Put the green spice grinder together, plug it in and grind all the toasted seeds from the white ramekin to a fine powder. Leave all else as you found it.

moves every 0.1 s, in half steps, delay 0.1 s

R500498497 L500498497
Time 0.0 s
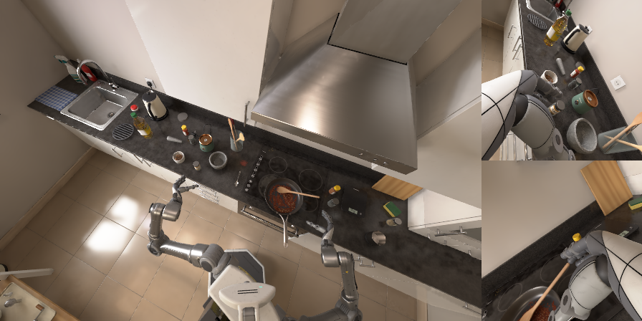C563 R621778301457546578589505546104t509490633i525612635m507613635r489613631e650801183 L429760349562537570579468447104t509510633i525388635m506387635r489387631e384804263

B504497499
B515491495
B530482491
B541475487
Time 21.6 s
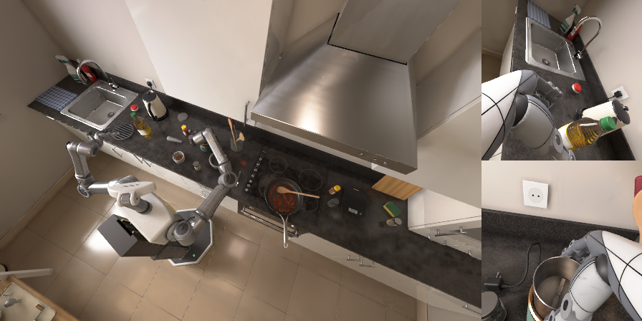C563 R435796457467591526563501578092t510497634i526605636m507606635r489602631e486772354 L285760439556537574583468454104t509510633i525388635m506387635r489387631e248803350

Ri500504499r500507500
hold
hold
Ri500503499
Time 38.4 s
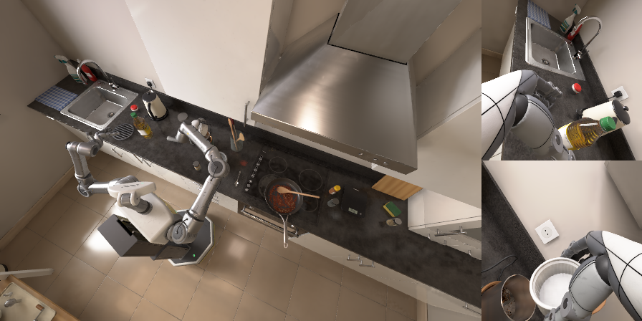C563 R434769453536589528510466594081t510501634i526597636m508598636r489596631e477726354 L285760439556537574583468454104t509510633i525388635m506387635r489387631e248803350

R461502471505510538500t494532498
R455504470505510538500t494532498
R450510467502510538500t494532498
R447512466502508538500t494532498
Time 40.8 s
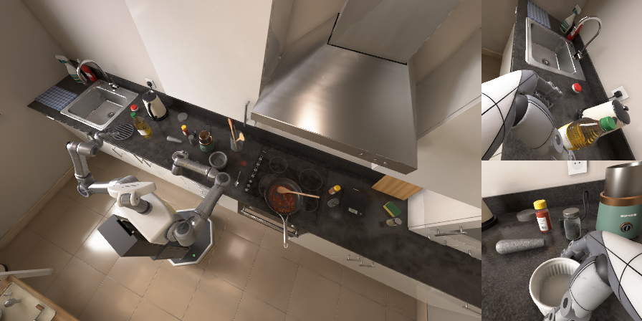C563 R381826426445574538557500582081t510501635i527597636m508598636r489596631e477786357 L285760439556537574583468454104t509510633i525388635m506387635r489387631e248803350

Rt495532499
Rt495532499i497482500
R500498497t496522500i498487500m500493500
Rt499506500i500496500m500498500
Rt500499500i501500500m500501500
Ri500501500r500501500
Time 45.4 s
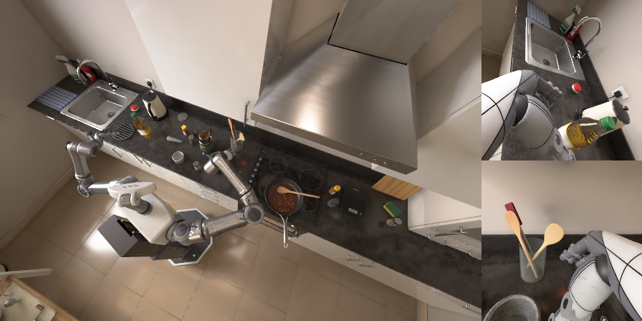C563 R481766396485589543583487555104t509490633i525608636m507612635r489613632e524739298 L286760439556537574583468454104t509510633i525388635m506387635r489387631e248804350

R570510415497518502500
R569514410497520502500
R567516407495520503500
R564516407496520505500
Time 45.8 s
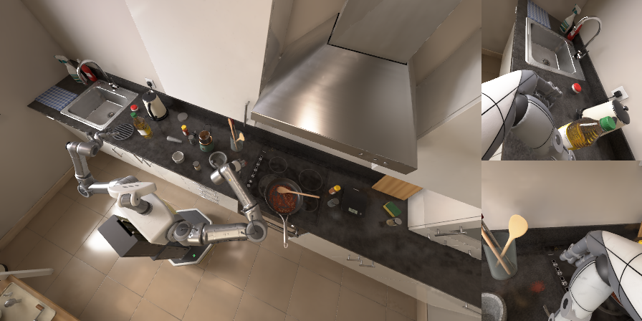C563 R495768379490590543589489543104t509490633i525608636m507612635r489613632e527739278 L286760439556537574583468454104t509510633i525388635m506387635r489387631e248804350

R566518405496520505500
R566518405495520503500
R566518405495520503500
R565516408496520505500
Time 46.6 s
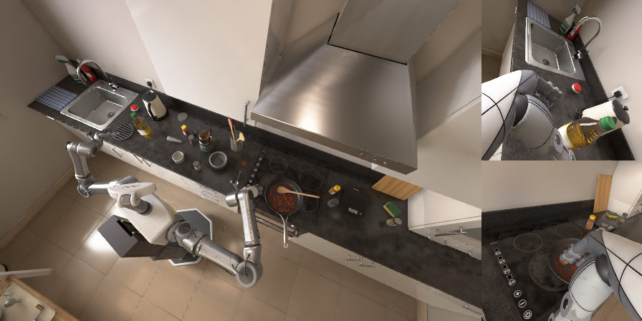C563 R523776342496591541598497517104t509490633i525608636m507612635r489613632e516736233 L286760439556537574583468454104t509510633i525388635m506387635r489387631e248804350

R558514416498518504500
R550512428497516502500
R535508449497510502500
R522504468498506501500
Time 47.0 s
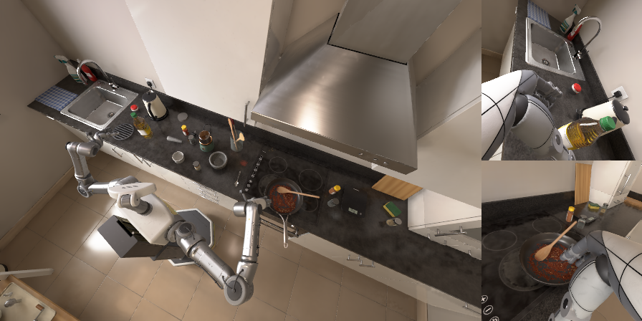C563 R536779325498592539600500505104t509490633i525608636m507612635r489613632e503729217 L286760439556537574583468454104t509510633i525388635m506387635r489387631e248803350

R510502486
R504500495
hold
hold
hold
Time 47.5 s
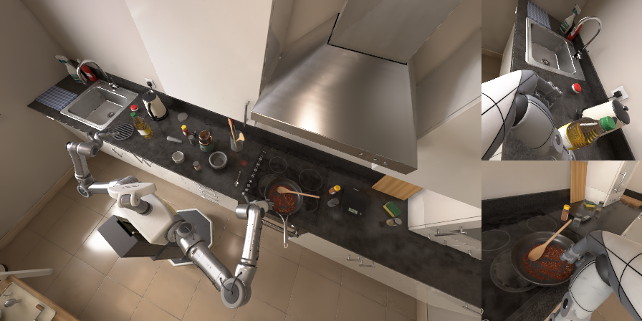C563 R537779323499592539600500504104t509490633i525608636m507612635r489613632e502728216 L286760439556537574583468454104t509510633i525388635m506387635r489387631e248803350

hold
R499500498
R497500500
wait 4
L504500502500502500500
L510504510499504498500
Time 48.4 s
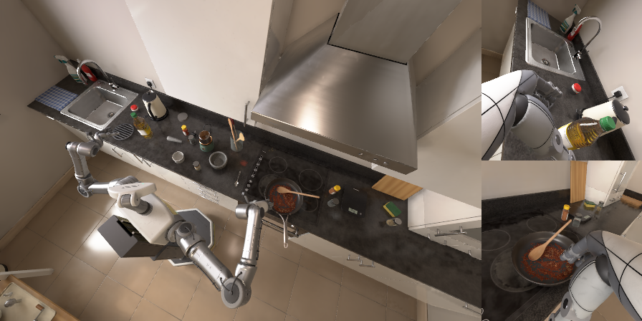C563 R537779324499592539600500504104t509490633i525608636m507612635r489613632e502728216 L286760439556537574583468454104t509510633i525388635m506387635r489387631e248803350

L518506519499506498500
R500500500 L528508527499510496500e510510532
L538512534499512496500e515514543
L547514543498514494500e515512550
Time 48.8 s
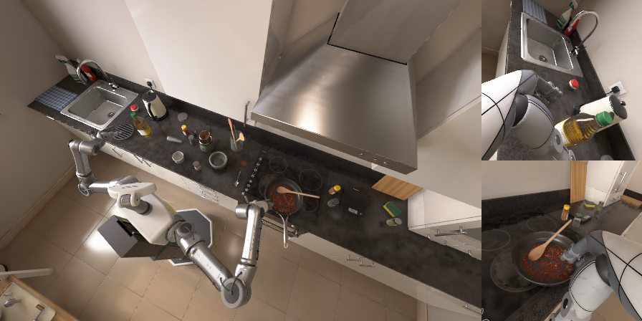C563 R537779323499592539600500504104t509490633i525608636m507612635r489613632e502728216 L289761443559537572580466451104t509510633i525388635m506387635r489387631e249804354

L558514548498518494500e516508555
L568514552497520495500e520508564
L579514554498522497500e525506570
L590514559498524497500e529504577
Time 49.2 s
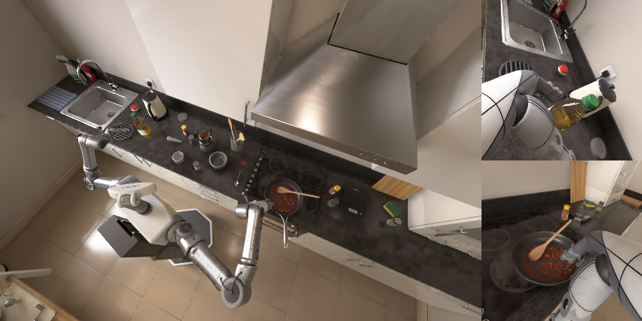C563 R537779324499592539600500504104t509490633i525608636m507612635r489613632e502728216 L301764452569535563572463442104t509510633i525388635m506387635r489387631e252806365

L600514559499526498500e533500579
L612510559500526500500e538494586
L621508555500528500500e542488588
L627506553500528503500e546482590
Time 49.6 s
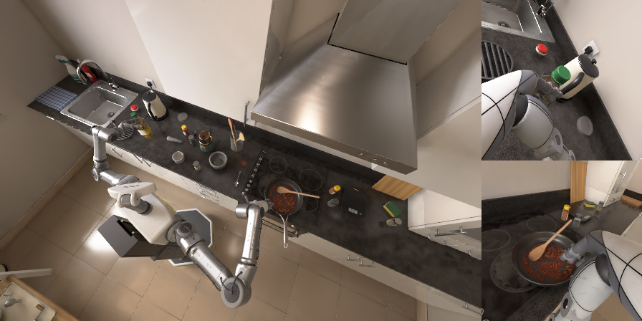C563 R537779324499592539600500504104t509490633i525608636m507612635r489613632e502728216 L322768465579535550561461431104t509510633i525388635m506387635r489387631e259806382

L632504549500528507500e549472591
L634504545502526510500e549466588
L632504539505526511500e550460582
L629504534505524514500e551452579
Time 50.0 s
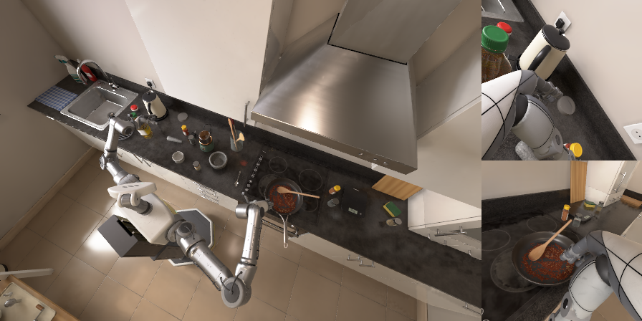C563 R537779324499592539600500504104t509490633i525608636m507612635r489613632e502728216 L352770476586540531546464419104t509510633i525388635m506387635r489387631e270798404

L622502532506522515500e553442575
L613502533508518519500e551434569
L601504532509516520500e547430560
L584504534513512522500e543424551
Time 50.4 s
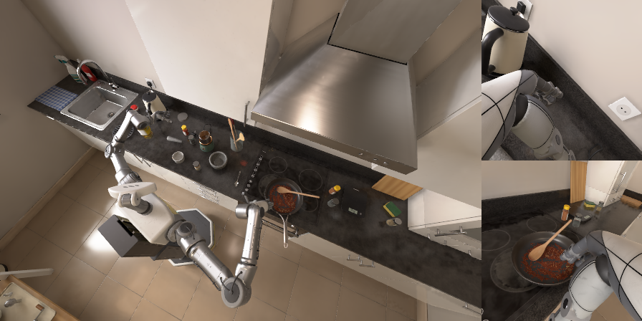C563 R537779324499592539600500504104t509490633i525608636m507612635r489613632e502728216 L374771483585548521538471412104t509510633i525388635m506387635r489387631e278789416

L568504538514508524500e537420542
L552506539514506524500e537420535
L541516530509506523500e531426527
L534528520502506520500e525430522
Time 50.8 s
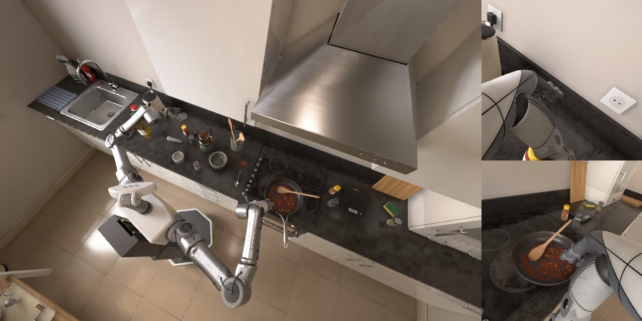C563 R537779324499592539600500504104t509490633i525608636m507612635r489613632e502728216 L390774492576562520535486407104t509510633i525388635m506387635r489387631e287769426

Re504504502 L525538514499506520500e522436514
L510536515499504520500e520442511
L494536519499500520500e513446505
L482532523500498517500e511446502
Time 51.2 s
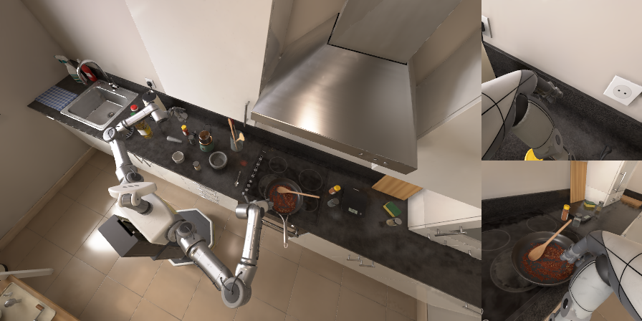C563 R537779324499592539600500504104t509490633i525608636m507612635r489613632e502728216 L394782496567573517534491406104t509510633i525388635m506387635r489387631e291757428

L469530526499496516500e505446497
L459526529499494516500e504450495
L449524528500492514500e499454491
L443522527499490513500e495462489
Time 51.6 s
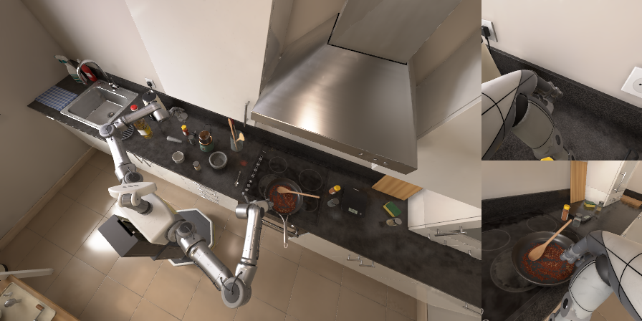C563 R537779324499592539600500504104t509490633i525608636m507612635r489613632e502728216 L389788501559579518537494407104t509510633i525388635m506387635r489387631e291749427

L439520528498490511500e495466489
L438516526500490510500e495470489
L436514523499488508500e495472489
L436514520499488508500e492478489
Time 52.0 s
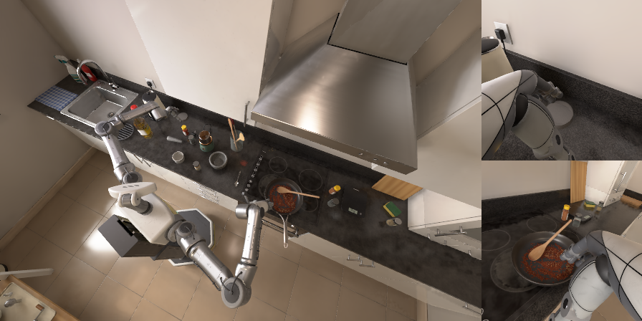C563 R537779324499592539600500504104t509490633i525608636m507612635r489613632e502728216 L377793507551583521543496410104t509510633i525388635m506387635r489387631e290741425

L439512518499490506500e492480489
L443510516499492506500e493484490
L448510512499492506500e493486490
L451508510501492504500e494488492
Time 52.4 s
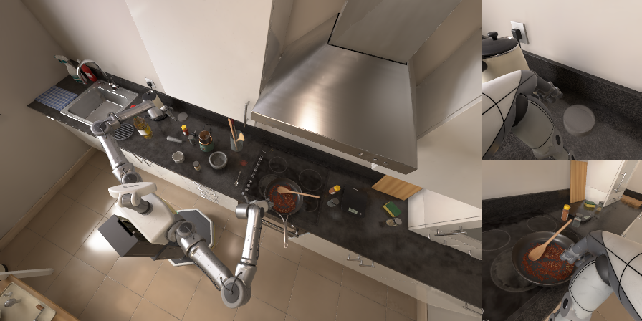C563 R537779324499592539600500504104t509490633i525608636m507612635r489613632e502728216 L364796511546586523550497413104t509510633i525388635m506387635r489387631e287737422

L459506507500492503500e495490493
L466504504e497492495
L475504503498496501500
L481502501
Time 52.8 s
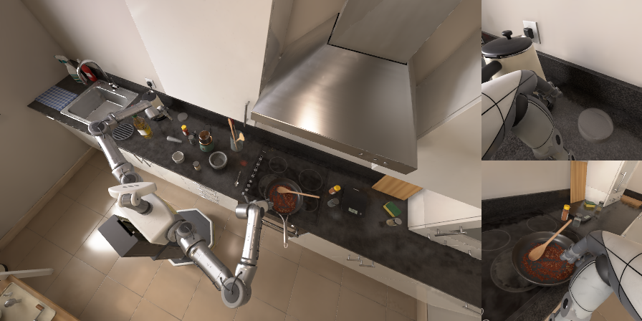C563 R537779324499592539600500504104t509490633i525609636m507612635r489613632e502728216 L355798513543587525554498416104t509510633i525388635m506387635r489387631e286734420

L488500501
L494498499501498502500
hold
hold
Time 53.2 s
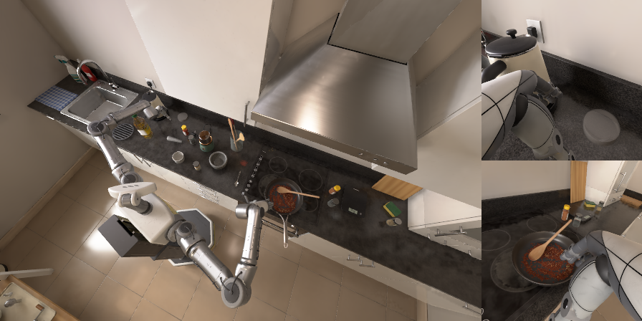C563 R537779324499592539600500504104t509490633i525609636m507612635r489613632e502728216 L352798513542587525555498417104t509510633i525388635m506387635r489387631e285734419

hold
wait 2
L499496496
hold
hold
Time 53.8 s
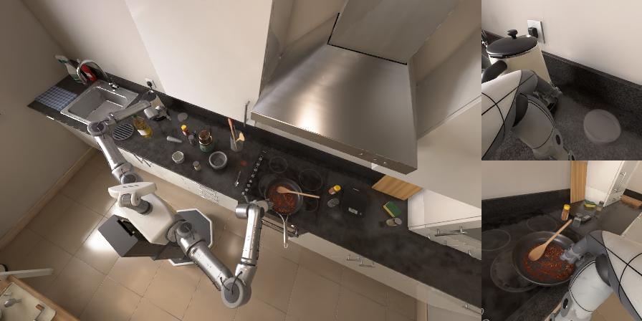C563 R537779324499592539600500504104t509490633i525609636m507612635r489613632e502728216 L353798513542587526555498417104t509510633i525388635m506387635r489387631e285734419

hold
L510504510500504503500
L526510526497506507500
L548522547496510512500
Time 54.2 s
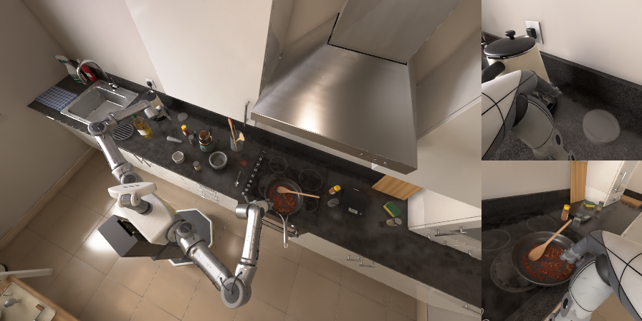C563 R537779324499592539600500504104t509490633i525609636m507612635r489613632e502728216 L354799514541588525554498416104t509510633i525388635m506387635r489387631e286734420

L565532565494514516500
L574538575492518520500
L571536574492518520500
L554526557496512515500
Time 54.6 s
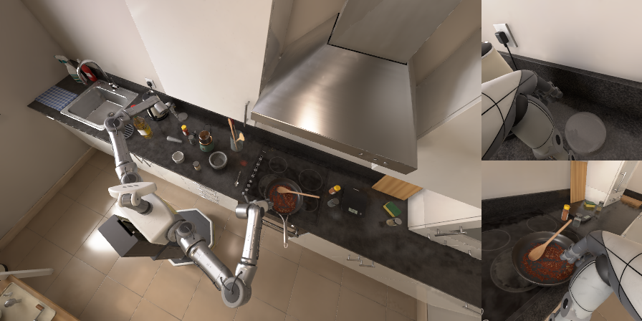C563 R537779324499592539600500504104t509490633i525609636m507612635r489613632e502728216 L367806528532594515545499411104t509510633i525388635m506387635r489387631e302739431

L535516536499508508500
L516506516501504504500
hold
hold
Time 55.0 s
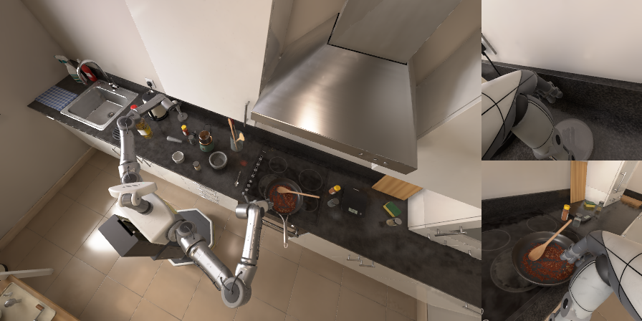C563 R537779324499592539600500504104t509490633i525609636m507612635r489613632e502728216 L373810535527596511540499408104t509510633i525388635m506387635r489387631e316744438

hold
L500502500e511496502
L500508500e511500502
L499518498
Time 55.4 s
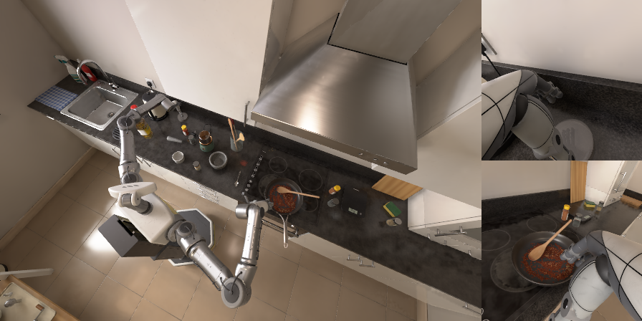C563 R537779324499592539600500504104t509490633i525609636m507612635r489613632e502728216 L373810535527596512540500408104t509510633i525388635m506387635r489387631e317744438

L498528497
L498538497
L498546497
L499550498
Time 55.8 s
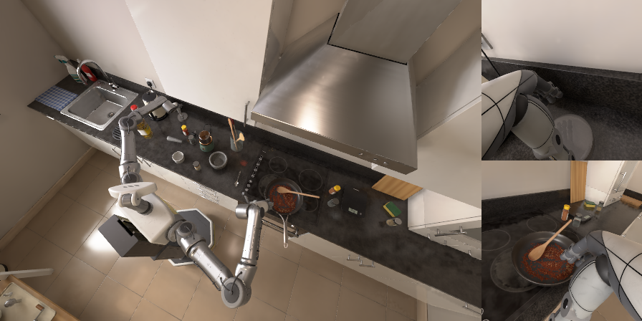C563 R537779324499592539600500504104t509490633i525609636m507612635r489613632e502728216 L373818535527596512540500408104t509510633i525388635m506387635r489387631e318747438

L499550498
L499542498
L498534497
L499522498
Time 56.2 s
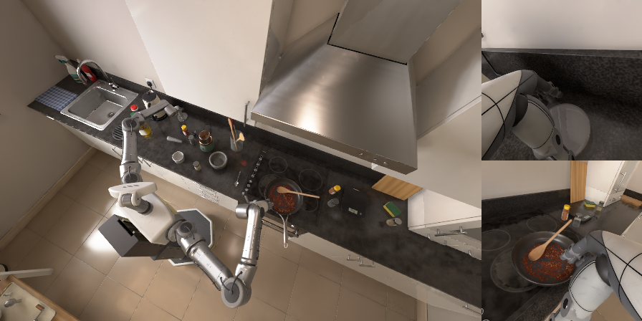C563 R537779324499592539600500504104t509490633i525609636m507612635r489613632e502728216 L373827535527596512540500408104t509510633i525388635m506387635r489387631e319751439

L499514498
hold
hold
hold
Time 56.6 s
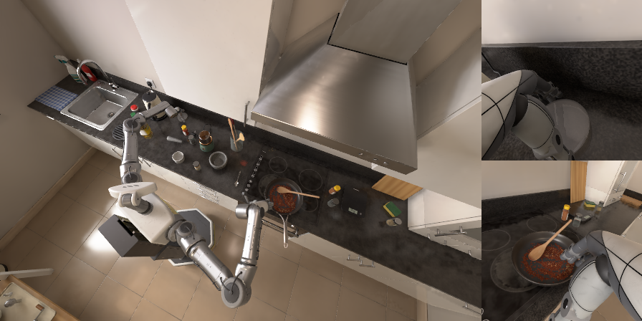C563 R537779324499592539600500504104t509490633i525609636m507612635r489613632e502728216 L373829535527596512540500408104t509510633i525388635m506387635r489387631e319752440

Lt500497501i500503501m500503500r500504500
Lt501493501i500507501m500507500r500507500
Lt502490500i500510500m500510500r500510500
Lt502489500i500510500m500511500r500510500
Lt501494500i500509499m500511500r500511500
Lt500497501i500499500m500501500r500503500
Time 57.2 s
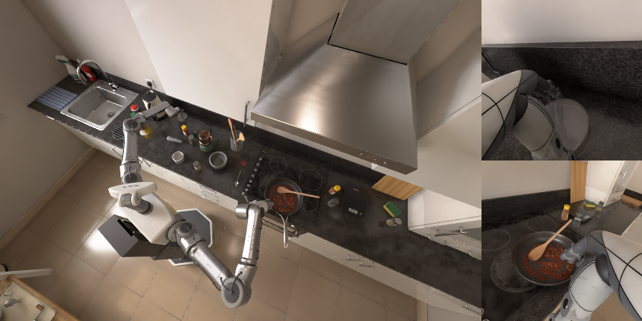C563 R537779324499592539600500504104t509490633i525609636m507612635r489613632e502728216 L373829535527596512540500408089t510502633i525398635m506395635r489397631e319752440

Lt500490502i500500501
Lt501482502i500502501m500501500
L499492496t501483501i499507501m500504500r500502500
L499480496t500486501m500506500
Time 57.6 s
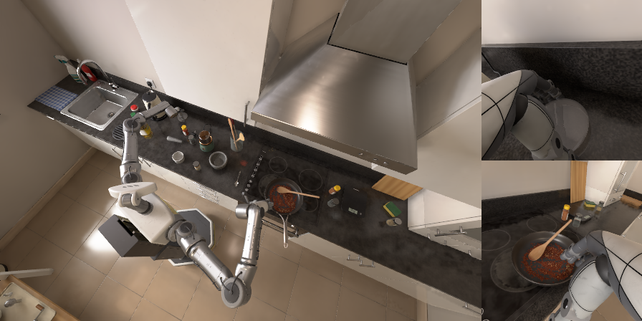C563 R537779324499592539600500504104t509490633i525609636m507612635r489613632e502728216 L373829535527596512540500408088t510500634i525397636m506395635r489398631e319752440

L499460496t500487501
L501438494500502500500t500487501
L506418488500508500500t500486501
L514406478500516500500t500486501
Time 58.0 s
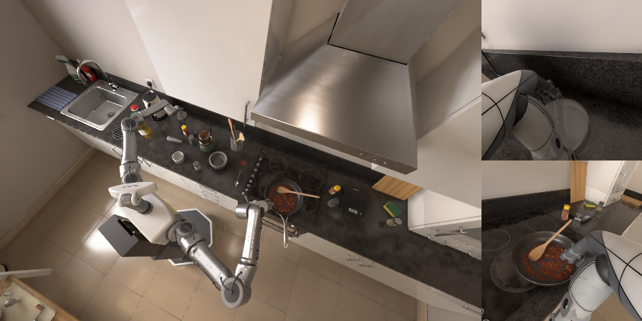C563 R537779324499592539600500504104t509490633i525609636m507612635r489613632e502728216 L373820535527595512539500408088t510501634i525398636m506395635r488399631e317747438

L518398473500522500500t500486501
L523394470500526500500t500486501
L523394467498528501500t500486501
L526396464499528498500t499486501
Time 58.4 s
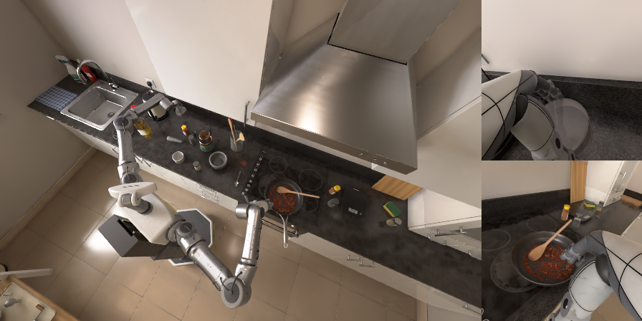C563 R537779324499592539600500504104t509490633i525610636m507612635r489613632e502728216 L377800529528596508525501403088t510501634i525398636m506395635r488399631e311739435

L530408459499528498500t499486501e489468488
L537424452500528500500t499486501
L546442441500528500500t499486501
L555464428500530500500t499486501
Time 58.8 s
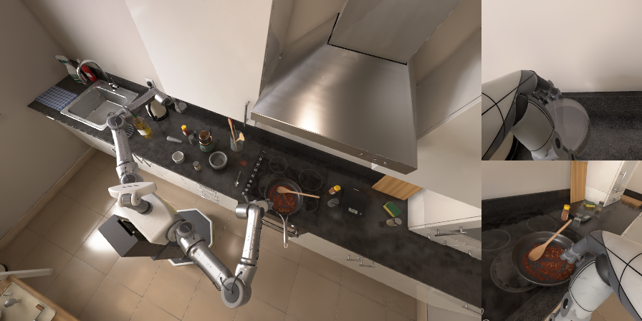C563 R537779324499592539600500504104t509490633i525610636m507612635r489613632e502728216 L384783521529596502505501400088t510501634i525398636m506395635r488399631e308733432

L562480420497532500500t499486501
L565490415497532500500t499486501
L567496411497530500500t499486501
L569498410499532498500t499486501i500506501
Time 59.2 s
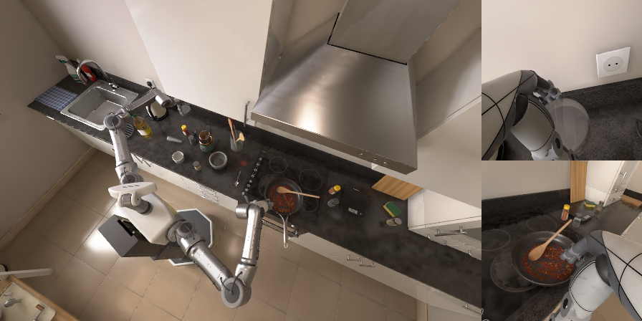C563 R537779324498592539600500504104t509490633i525610636m507612635r489613632e502728216 L396779507529596496486500401088t510501634i525398636m506395635r488399631e307733431

L571500409499532498500t499486501
L569500410500532500500t499486501e519496506
L569500410500532500500t499486501e525494507
L571498409497532500500t499486501e531496510
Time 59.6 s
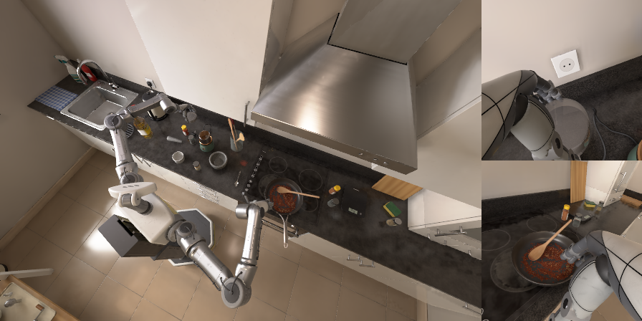C563 R537779324499592539600500504104t509490633i525610636m507612635r489613632e502728216 L412779486527596490462501407088t510501634i525398636m506395635r488399631e309731432

L572498411497530500500t499486501
L570498412499530498500t498486501
L567500414499530498500t498486501
L562502418499530498500t498486501
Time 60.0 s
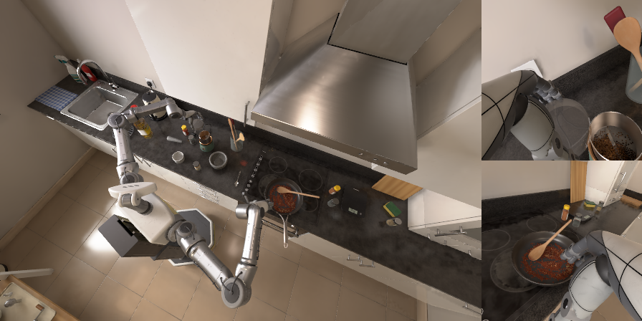C563 R537779324499592539600500504104t509490633i525610636m507612635r489613632e502728216 L425779471525596484445500416088t510501634i525398636m506395635r488399631e314731434

L551510433500524500500t498486501
L531522457500514500500t498486501
L512528479499506498500t498486501
L501524494499502498500t498486501
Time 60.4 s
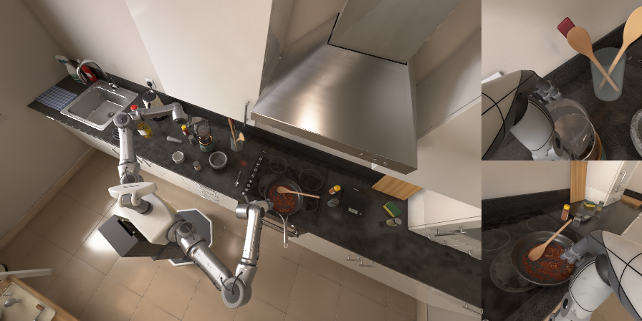C563 R537780324498592539600500504104t509490633i525610636m507612635r489613632e502728216 L436782457521596481432500427088t510501634i525398636m506395635r488399631e321733436

L497514500t498486501
Lt498486501
Lt498486501
Lt498486501r501503501
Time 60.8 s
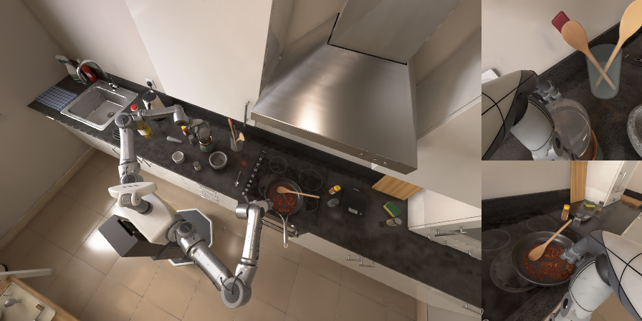C563 R537779324499592539600500504104t509490633i525610636m507612635r489613632e502728216 L437785457522596480432500427088t510501634i525398636m506395635r488399631e321734437

Lt498486501
L497500500t498486501
Lt498486501r500502500
L496500501t498486501e504496499
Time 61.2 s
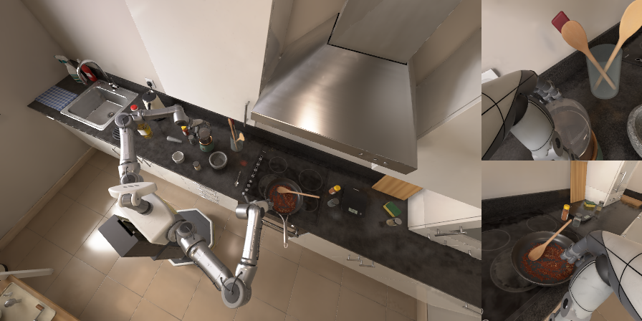C563 R537779324498592539600500504104t509490633i525610635m507612635r489613632e502728216 L437785457522596480432500427088t510501634i525398636m506395635r489399632e321734437

L496500501t498486501
Lt498486501
Lt498486501
Lt498486501
L499498498498500501500t498486501
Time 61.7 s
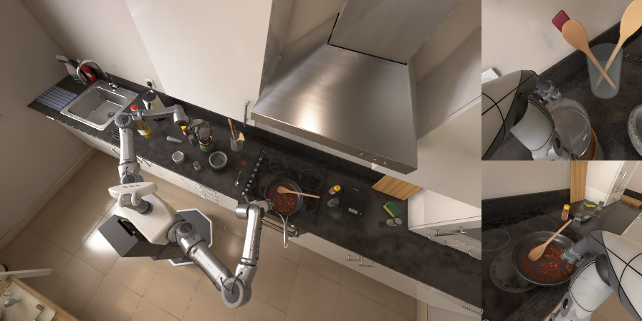C563 R537779324498592539600500504104t509490633i525611635m507612635r489613632e502728216 L436786457522596480432500427088t510501634i525398636m506395635r489399631e321733436

L501502502492500506500t498486501
L505504504485500510500t498486501
L502508503487500509500t498486501
L499508498t498486501
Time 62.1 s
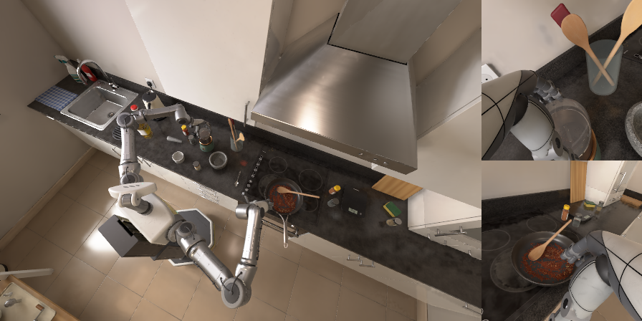C563 R537779324499592539600500504104t509490633i525611635m507612635r489613632e502728216 L437787457517595473432491427088t510501634i525398636m506395635r489399631e325735437

L494506495t498486501
L493504493t498486501
L491504494t498486501
L494506495503500498500t498486501
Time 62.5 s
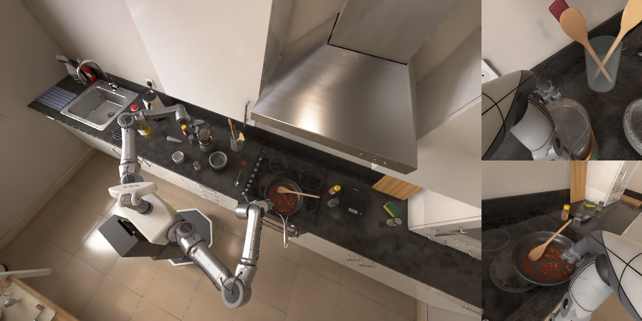C563 R537779323499592539600500504104t509490633i525611635m507612635r489613632e502728216 L436788456516595472432491427088t510501634i525398636m506395635r489399631e324735437

L495508496507500493500t498486501
L495510496512500489500t498486501
L496510498509502491500t498486501
L499508498504506495500t498486501
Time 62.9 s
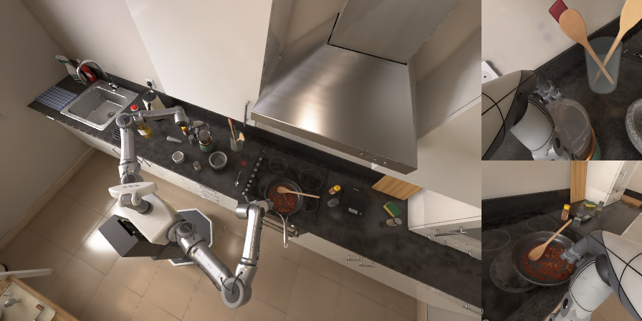C563 R537779324498592539600500504104t509490633i525611635m507612635r489613632e502728216 L436790456521595478432498427088t510501634i525398636m506395635r489399631e322735437

L498506501502520499500t498486501
L498502501500532500500t498486501
L498500501500540500500t498486501
L497498500499540498500t498486501
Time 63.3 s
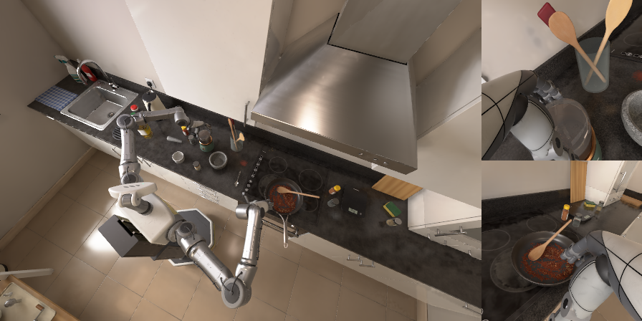C563 R537779324498592539600500504104t509490633i525611635m507612635r489613632e502728216 L436791456518595476421499439088t510501634i525398636m507395635r489399631e321739438

L494494495499526498500t498486501
L491490491t498486501
L495490496500500500500t498486501
L502494503500494500500t498486501
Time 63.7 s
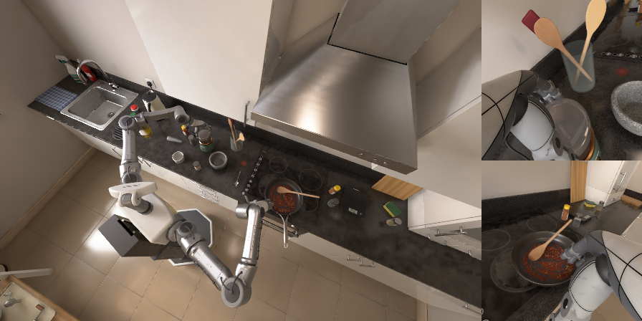C563 R537779324498592539600500504104t509490633i525611635m507612635r489613632e502728216 L435790456515595473412500452088t510501634i525398636m506395635r489399631e321743439

L505500504500482500500t498486501m500506501
L501502502500470500500t498486501e501472494
L497506500500476500500t498486500i499506500
L498510497t498486500
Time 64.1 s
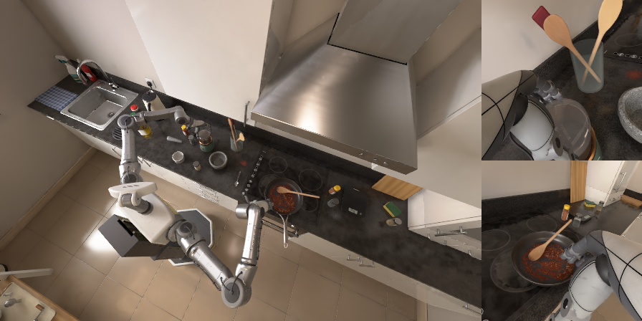C563 R537779324498592539600500504104t509490633i525611635m507612635r489613632e502728216 L436791456518595475421499439088t510501634i525398636m507395636r489399631e321739438

L498516497t497486500
L497516500t497486501i499505501
Lt497486501
Lt497486501
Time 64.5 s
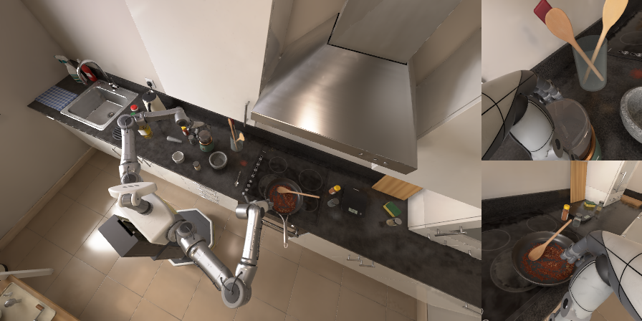C563 R537779324498592539600500504104t509490633i525611635m507612635r489613632e502728216 L436794456518595475421499438088t510501634i525398636m507395636r489399631e321740438

Lt497486501
Lt497486501
Lt498490501i499504501m500504500
Lt499496500i500501500m500501500r500501500
L499498498t500501500i500499500m500499500r500499500
hold
Lt500501500i500499500m500499500r500499500
Li500499500m500499500r500498500
